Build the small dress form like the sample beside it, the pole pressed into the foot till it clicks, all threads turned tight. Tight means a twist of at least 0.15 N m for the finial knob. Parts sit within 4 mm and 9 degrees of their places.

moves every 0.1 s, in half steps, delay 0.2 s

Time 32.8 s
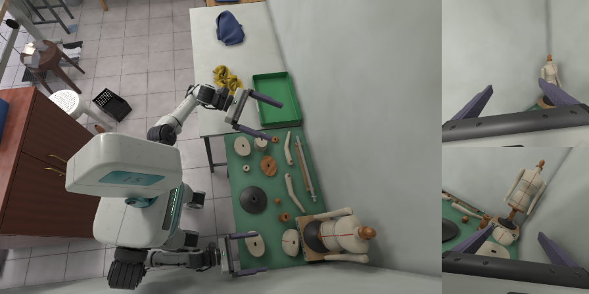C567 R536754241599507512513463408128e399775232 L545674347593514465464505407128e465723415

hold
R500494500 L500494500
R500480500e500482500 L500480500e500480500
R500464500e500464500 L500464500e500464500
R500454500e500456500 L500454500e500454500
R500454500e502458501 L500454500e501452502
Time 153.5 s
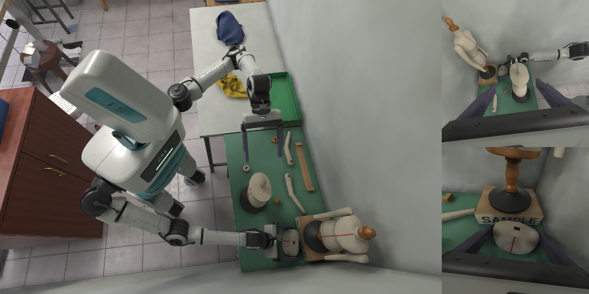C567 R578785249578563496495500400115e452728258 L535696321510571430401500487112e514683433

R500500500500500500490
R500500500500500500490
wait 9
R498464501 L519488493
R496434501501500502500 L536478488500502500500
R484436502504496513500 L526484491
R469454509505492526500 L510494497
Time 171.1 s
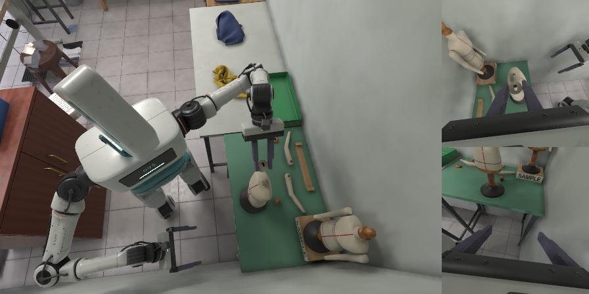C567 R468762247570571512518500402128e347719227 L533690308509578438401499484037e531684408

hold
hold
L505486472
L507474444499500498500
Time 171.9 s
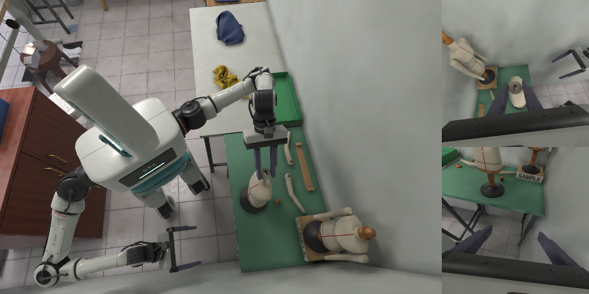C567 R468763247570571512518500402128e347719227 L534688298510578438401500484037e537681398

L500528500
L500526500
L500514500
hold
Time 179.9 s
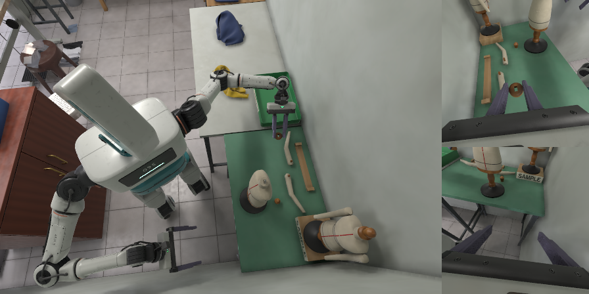C567 R468762247570571512518500402128e347719227 L567752369503572430400500496038e492716431

L476414451498496501500
L473416449498496501500e509482504
L470418446498496501500e518488497
L470420444500496500500e522486496
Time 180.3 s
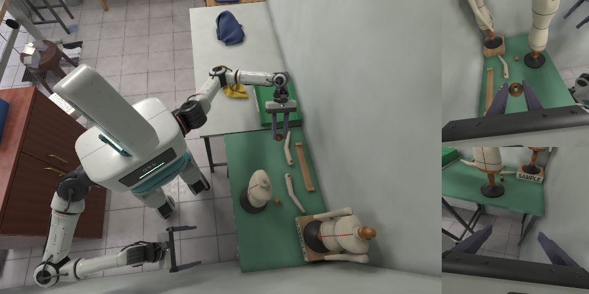C567 R468762247570571512518500402128e347719227 L562735359506571430400501493038e493713433

L467422443500496500500e524480497
L465426441e528478496
L462428438498498501500e537478490
L461430436498496501500e540478487
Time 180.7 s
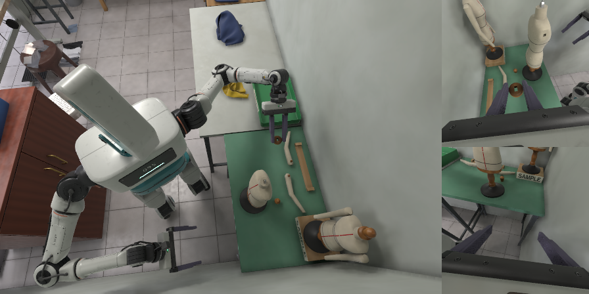C567 R468762247570571512518500402128e347719227 L554716345508572431401501490038e498708432

L458434433e545472483
L457438429498498501500e552468477
L457444427e558466469
L456448425498498501500
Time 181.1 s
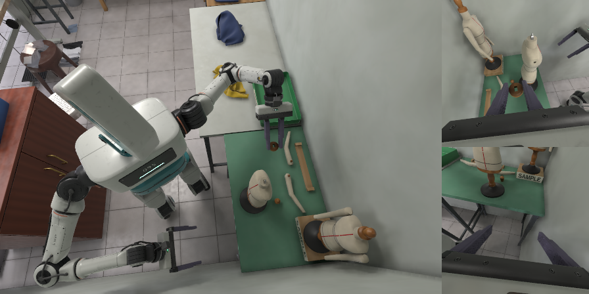C567 R468762247570571512518500402128e347719227 L546703332510572431401501487038e509702428

L455454421498498501500
L454462417498498501500
L457468421
L472480452
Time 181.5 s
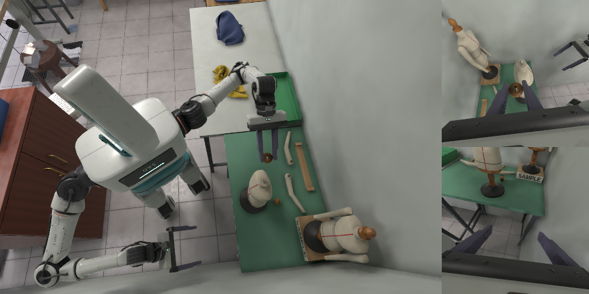C567 R468762247570571512518500402128e347719227 L535693312511572431401501486038e522693419

L491494484
hold
hold
hold
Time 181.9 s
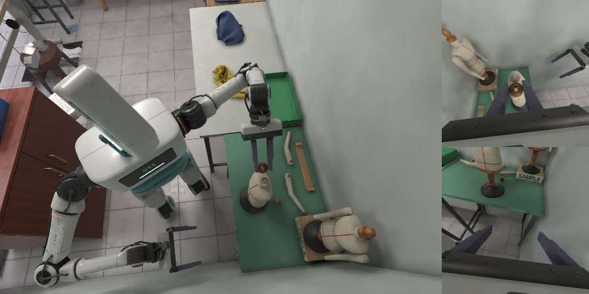C567 R468762247570571512518500402128e347719227 L533691308511571430401501486038e527689414

hold
L502482479501498502500
L507468457
L508480446
L508500448
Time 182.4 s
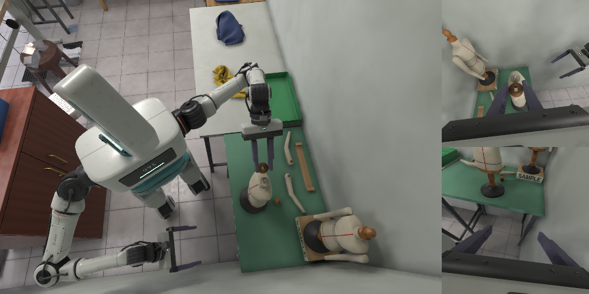C567 R468762247570571512518499402128e347719227 L534687304510572431401499485038e531685409

L504512470
L501518489
L500520500
L501522502
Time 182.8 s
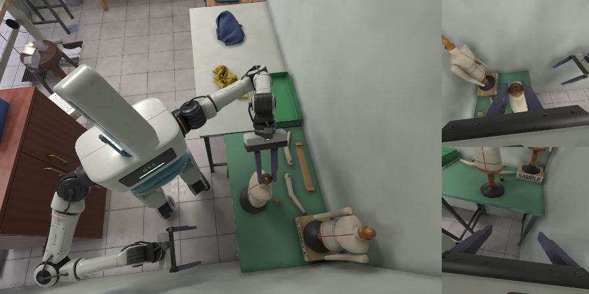C567 R468762247570571512518500402128e347719227 L535689296510572431401500485038e534683405

L500524500
L500520500
L500512500
hold
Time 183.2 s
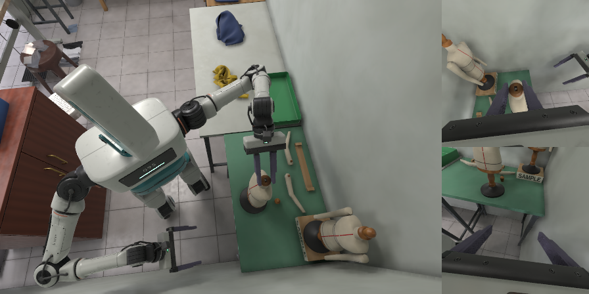C567 R468762247570571512518500402128e347719227 L535694296511571431401500485038e532685407

hold
L500504500500500500532
hold
hold
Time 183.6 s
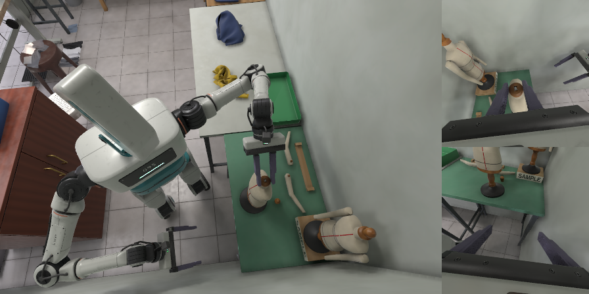C567 R468762247570571512518500402128e347719227 L535694296511571430401500485038e532685408

hold
hold
hold
L499488511
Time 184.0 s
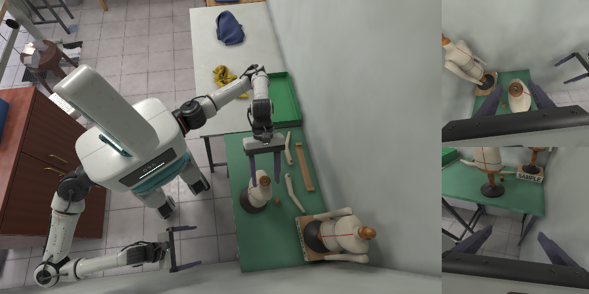C567 R468762247570571512518500402128e347719227 L535695296511571431401500485070e532685408

L496466532
L491460557
L488474576500498500500
L485496589498494501488e454542550
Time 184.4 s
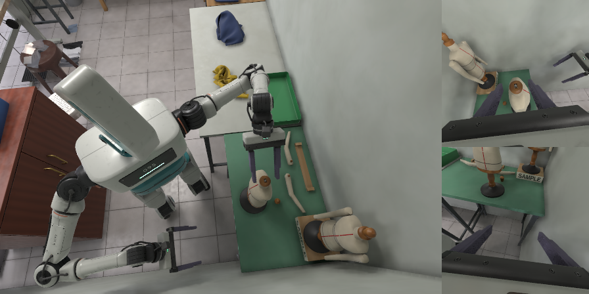C567 R468762247570571513518500402128e347719227 L533689305511571430401500484070e530686410

L488520599499492502500e437564563
L492540600499492502500
L498552598499490504500
L509562591502486506500
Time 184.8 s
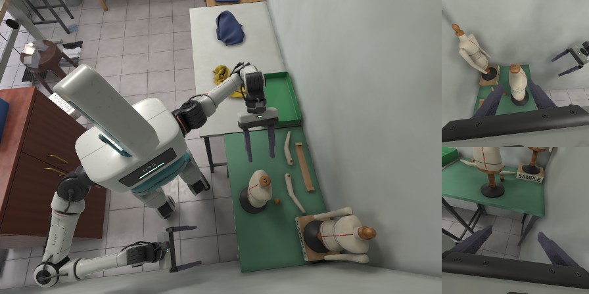C567 R468762247570571513518500402128e347719227 L531694326515569430402499478058e516699424

L521572581502482508500e403568533
L531580566503480510500e412560520
L541588551505478511500e425542515
L549594536507476510500e444522509
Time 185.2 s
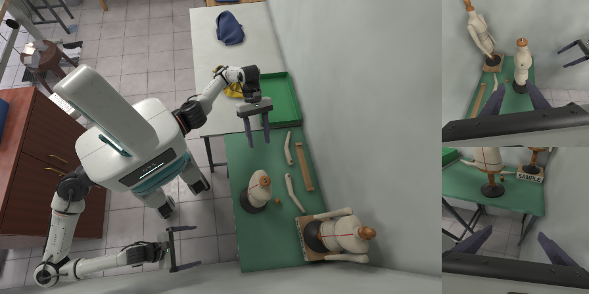C567 R468762247570571513518500402128e347719227 L535707341519570432406494467058e494714432

L555596520508474512500e465506508
L559596502509470516500e493492506
L561592489511468516500e519480503
L558588476513468517500e547472497
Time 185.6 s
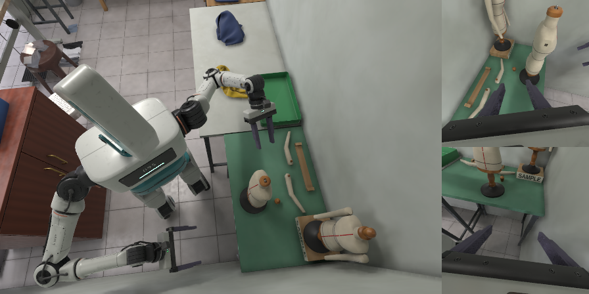C567 R468762247570571512518500402128e347719227 L548731346524577441417485447058e486716433

L555582466511468518500e567468488
L551576459511468518500e581464478
L547568454513468517500e593456468
L540558449513468517500e598452456
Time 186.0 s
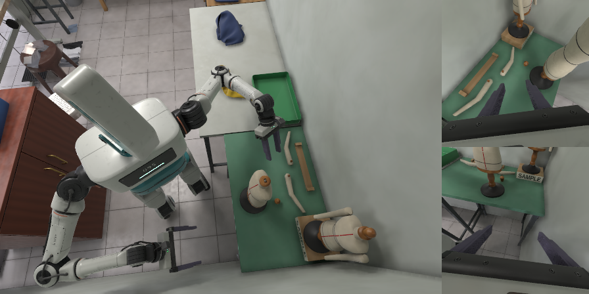C567 R468762247570571512518500402128e347719227 L558747340525584452431481430058e499710431

L533552445513468517500e599450446
L528544443513468517500
L521540442513468517500
L515534442513470517500
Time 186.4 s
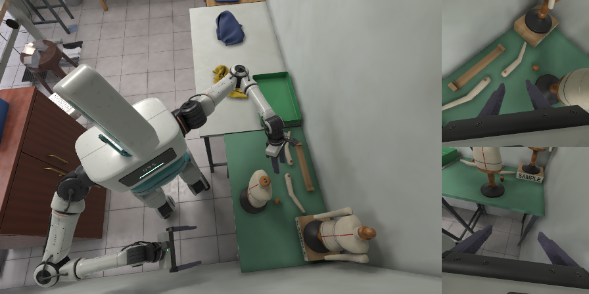C567 R468762247570571512518500402128e347719227 L566759329523592467453481414058e520699420

L509528442513470517500
L504520439513470517500
L496518439513470517500e552462396
L492512440513470517500
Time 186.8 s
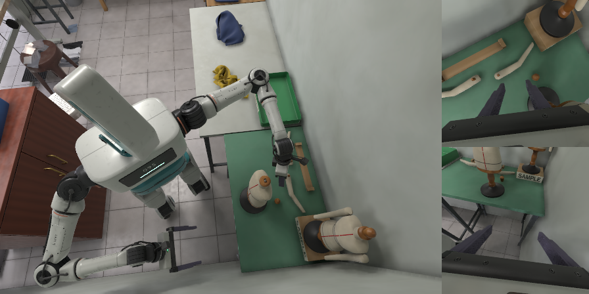C567 R468762247570571512518499402128e347719227 L568766314515597483480486403058e537685399

L486508442516470519500
L483500440515470517500
L478498442515470517500
L481496455511476511500
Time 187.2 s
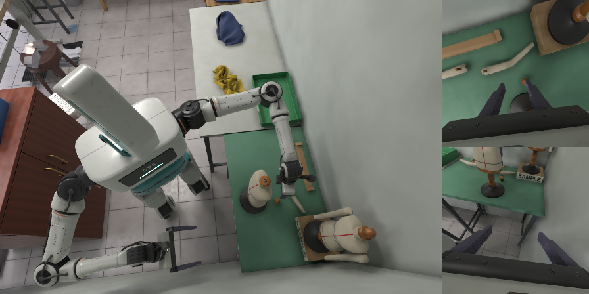C567 R468762247570571512518500402128e347719227 L565768301504600497504497400058e544680376

L490498480
L497498497501498502500
hold
L502500499
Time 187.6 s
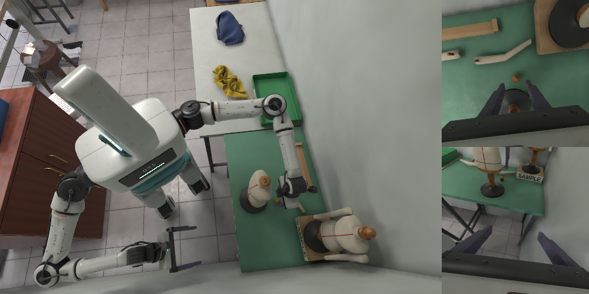C567 R468762247570571512518500402128e347719227 L563767297500600501512501401058e545679366

hold
L502516499
L503542497498502499500
L503562497
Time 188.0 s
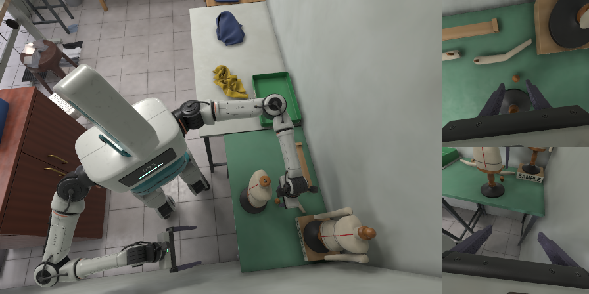C567 R468762247570571512518500402128e347719227 L563770297499600501512501401058e545679366

L503566497499502498500
L501558498e500514479
L500548500
L500530500
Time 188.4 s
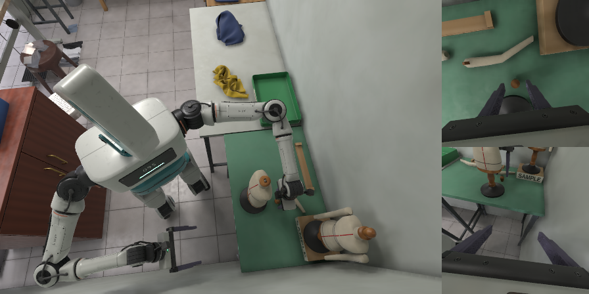C567 R468762247570571512518500402128e347719227 L564783296500600500510500401058e545684362

hold
hold
L500500500500500500460
L500500500500500500460
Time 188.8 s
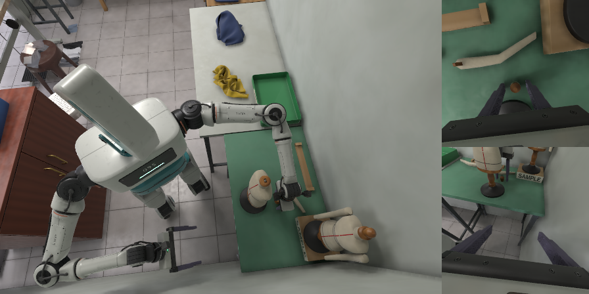C567 R468762247570571512518500402128e347719227 L564786296500600500510500401058e545685361

L500500500500500500460
L500500500500500500460
L500500500500500500473
hold
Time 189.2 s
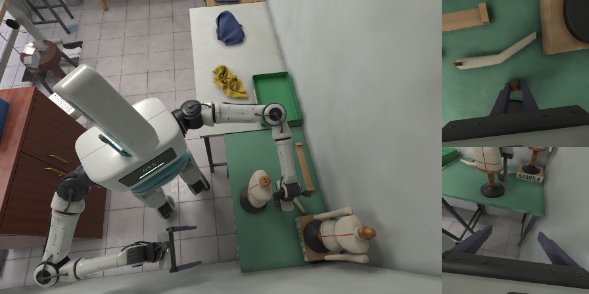C567 R468762247570571512518500402128e347719227 L564786296500600500510500401026e545685361

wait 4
L500466500
L501432498
L504414493
L509410487
L512404476
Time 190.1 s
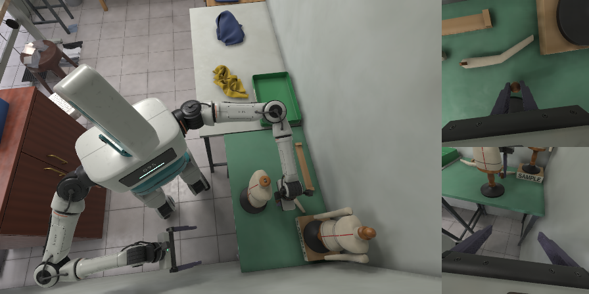C567 R468762247570571512518500402128e347719227 L564776296501600500510500401026e545681364

L512402470500496500500
L508400469500484500500e493458475
L502400470500470500500
L498400469500464500500
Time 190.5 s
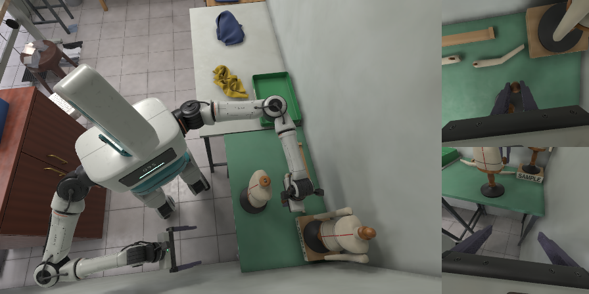C567 R468762247570571512518500402128e347719227 L567755290500600499513499401026e544674361

L492402471500464500500
L484400473500464500500
L478402475500462500500
L471402477500462500500
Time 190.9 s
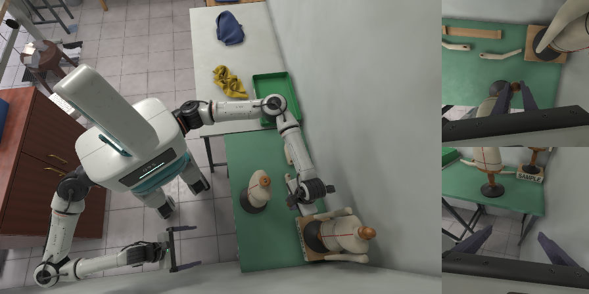C567 R468762247570571512518500402128e347719227 L565733284501600499539499408026e542665356

L466404481501464502500
L458406483501464502500
L451410487500462500500e474450482
L443414495502462499500
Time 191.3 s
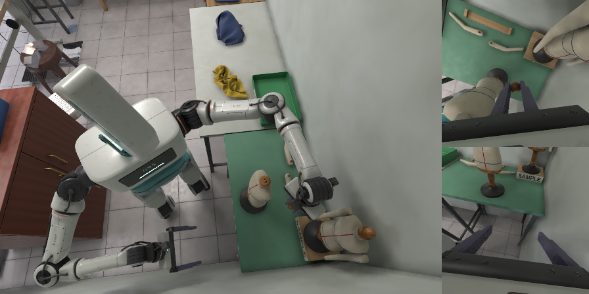C567 R468762247570571512518500402128e347719227 L559711279500600499563499422026e538656350

L435418506500464500500
L431430519500464500500
L427444535501462502500e479454535
L431468557501462502500e484462561
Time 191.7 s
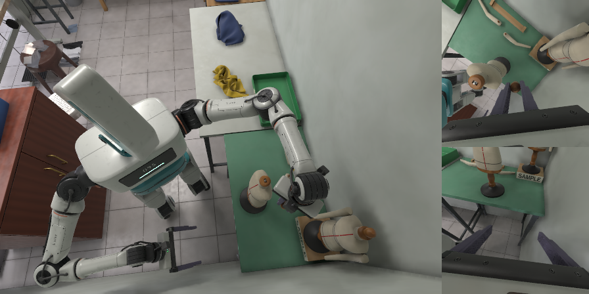C567 R468762247570571513518500402128e347719227 L546693279501600499582498443026e533646351

L441490570501466502500e488474576
L466502549501478502500e492486552
L490504517e497494518
L500504500
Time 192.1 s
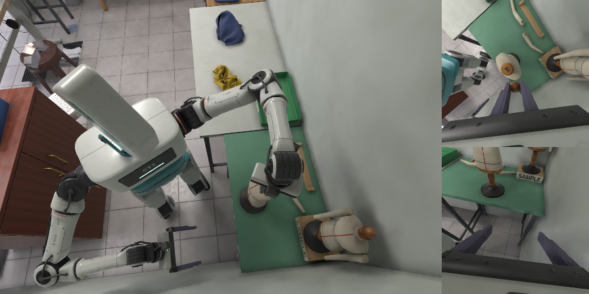C567 R468762247570571513518500402128e347719227 L532687291502600499594498466026e530640364

L501502498501500502500
L501500504
L508500521
L516504535
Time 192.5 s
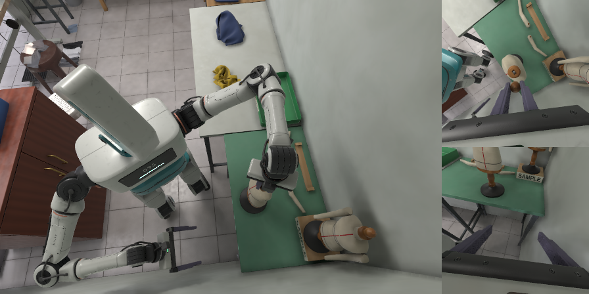C567 R468762247570571512518500402128e347719227 L531688291500600500595500468026e530640364

L516510535
L511512526
L506514513
L501514504
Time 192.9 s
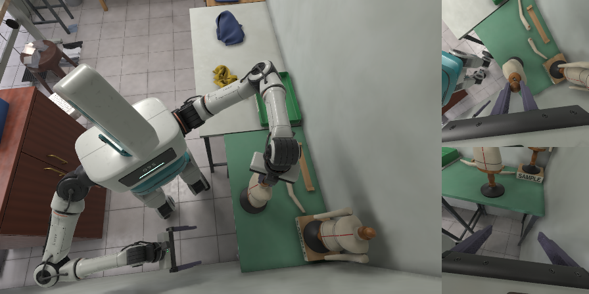C567 R468762247570571513518500402128e347719227 L534689298500600499595499468026e532643371

L500510500
hold
hold
R537510529501492498460 L500506500502546499500
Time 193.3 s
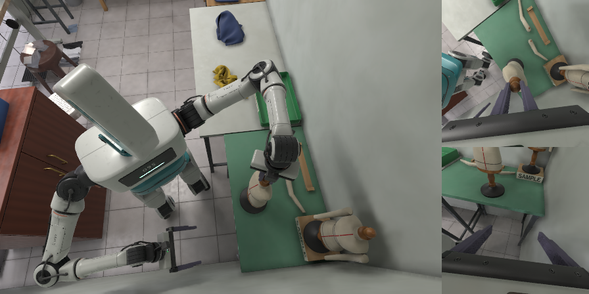C567 R468762247570571512518500402128e347719227 L534691299500600499595499468026e532644372

R574518556503486495460 L500506500502592499500
R588520569502482493460 L502506499502610499500e509514495
R584520570502482493500 L500506500500612500500
R585518568502482493460 L500506500502612499500
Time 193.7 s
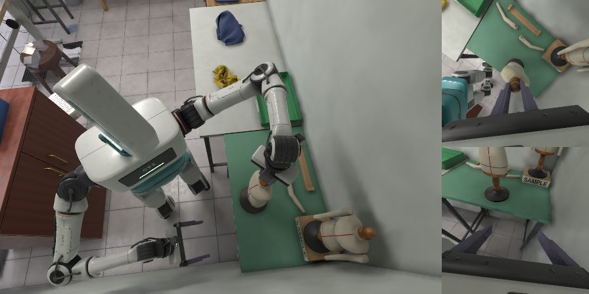C567 R480766257570568520527500404115e360726228 L534691299501600500565499424026e534646371

R585520568504484493460 L500506500502612499500
R585520566504484493460 L500506500500612500500e507514496
R583520568502482493465 L500506500502612499500
R583518568502482493500 L500506500502610499500
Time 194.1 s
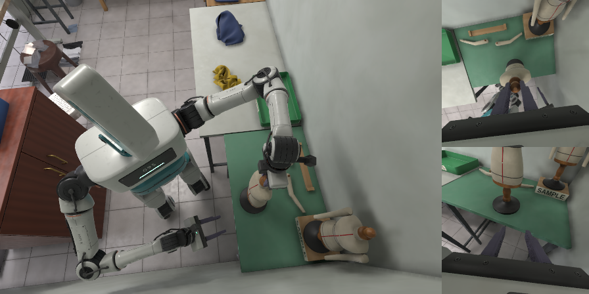C567 R499770272570564531539501408035e379732232 L534691299501600499487499401026e536649370

R581520567502484493500 L500504500502610499500e506510498
R577524560502486493500 L500504500502612499500e499498502
R569530554502488493500 L501504502502612499500
R552536539 L501504502502612499500e500500500
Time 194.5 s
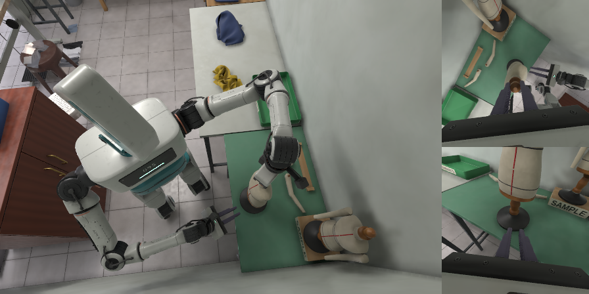C567 R518775288568560542552501415019e398735240 L534691299501600499413500451026e536651369

R536538523 L501504502502612499500e499496502
R519532509 L501504502502612499500
R507522502 L501504502501612498500e501502498
R502512499 L502504501501610498500e498496501
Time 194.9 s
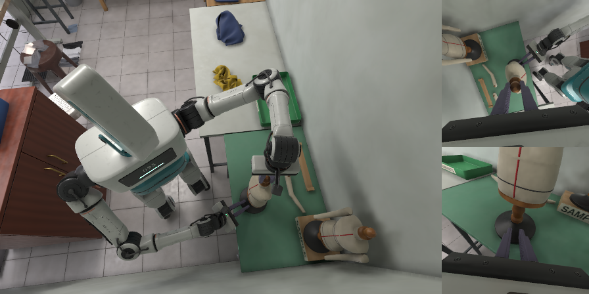C567 R525782293568559543553500415019e406737247 L534691299500600499405500532026e537651369

L502504501502610499500
L502504501502612499500e498498501
L502504501502612499500
L502504501501612498500e501504498
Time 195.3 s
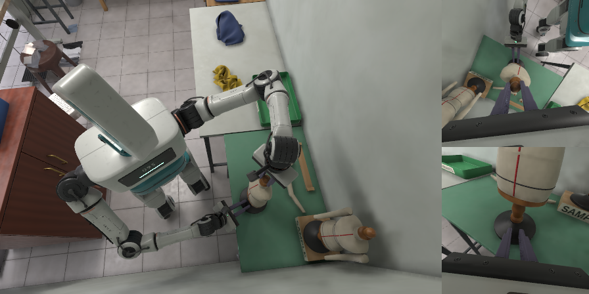C567 R525782293569558543553500415019e406737247 L534691299500600499450501587026e537651369

L502504501502610499500e499496502
L502504499502610499500
L502504499502610499500e502504499
L502504499502610499500e497496503
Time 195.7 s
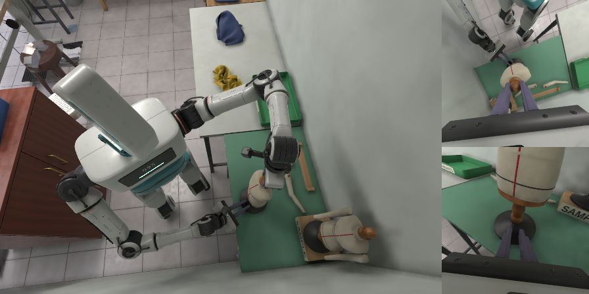C567 R525782293569558543553500415019e406737247 L534691299501600500531500595026e537651369

L502504499502610499500
L502504499502610499500e503506497
L502504499502602499500
L502504499502564499500
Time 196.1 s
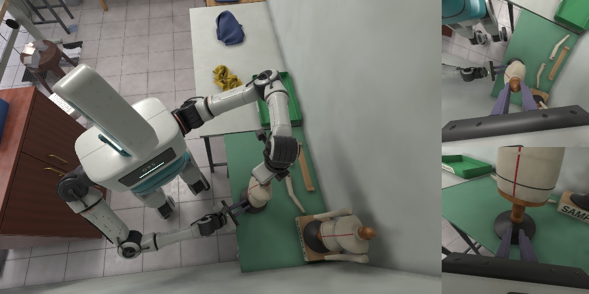C567 R525782293569558543553500415019e406737247 L534691299500600499594500533026e537652369

L502504499502524499500
hold
hold
L502504499500498500512
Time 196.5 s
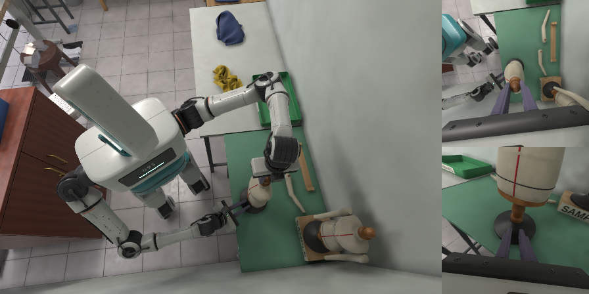C567 R525782293569558543553500415019e406737247 L534691299500600500599500514026e538653368

hold
hold
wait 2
L501500498500500500500
L501500498500492500500
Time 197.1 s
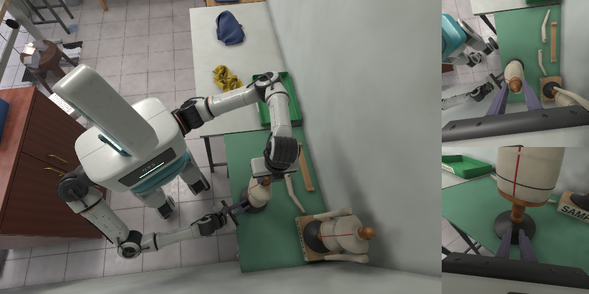C567 R525782293569558543553500415019e406737247 L534691299500600500599500514038e538653369

L502500499500454500500
L502500501500412500500e491486507
L502500499500394500500
L504502499498390501500
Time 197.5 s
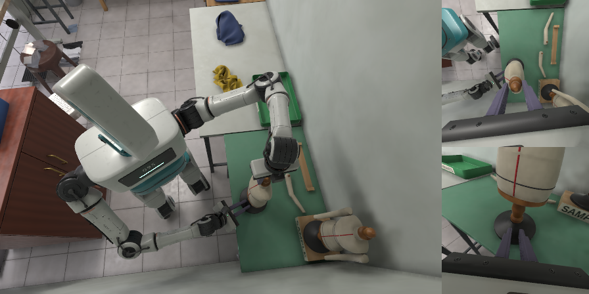C567 R525782293569558543553500415019e406737247 L534691299501600500593500537038e537652369

L504502499498388501500e492486508
L502502499499388502500
L502500499501390502500
L502502499500390500500e491484505
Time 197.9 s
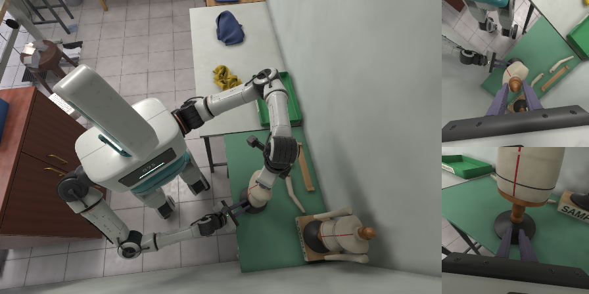C567 R525782293569558543553500415019e406737247 L534691299501600499525500597038e535649370

L502502499498388501500
L502500501498388501500e488482508
L502502499498390501500
L502502499500390500500
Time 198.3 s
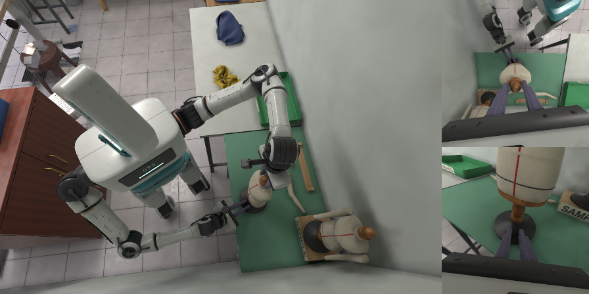C567 R525782293569558543553500415019e406737247 L534691299501600500445501583038e533645371

L502502499501390502500e487480504
L502500499498390501500e491488505
L504500499498388501500
L504502499498388501500e502502499
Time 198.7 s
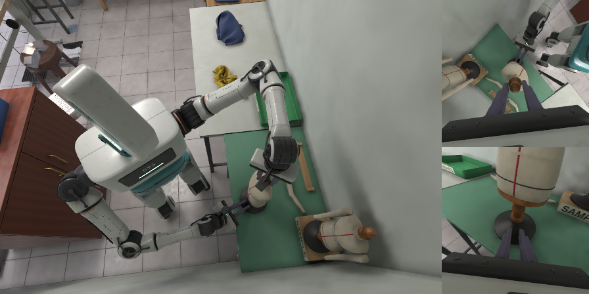C567 R525782293569558543553500415019e406737247 L534691299501600500403500526038e531642372

L502502499500390500500
L502502501501390502500e500498500
L502500499498390501500e502504499
L502502499498390501500
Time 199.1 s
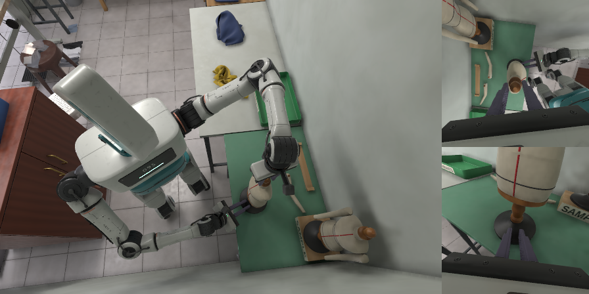C567 R525782293569558543553500415019e406737247 L534691299501600500416501445038e531642372

L502502499500388500500e502502499
L502500499501388502500
L502502499501390502500e502502499
L502502499500390500500
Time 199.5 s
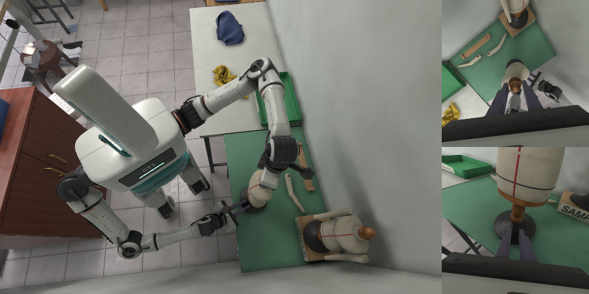C567 R525782293569558543553500415019e406737247 L534691299501600500485500401038e531642372

L502502501500388500500e502504501
L502500499498388501500
L504502499498390501500
L502500499500398500500
